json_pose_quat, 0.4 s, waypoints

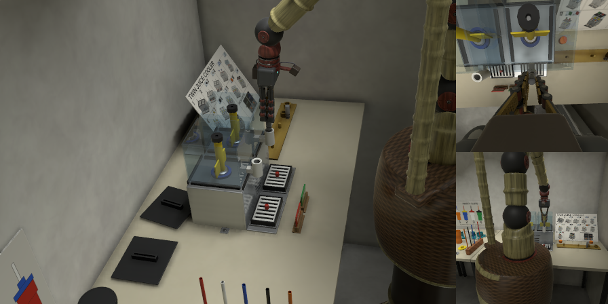R 494 253 273, 5 4 -100, 63 -77 0, 15. Base. Camera -666 1104 1164, 70 -42 -58, -57 -82 -10
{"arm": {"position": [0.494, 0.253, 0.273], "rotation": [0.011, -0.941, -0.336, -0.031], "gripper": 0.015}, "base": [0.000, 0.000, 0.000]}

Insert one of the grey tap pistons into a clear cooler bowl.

{"arm": {"position": [0.494, 0.253, 0.237], "gripper": 0.010}}
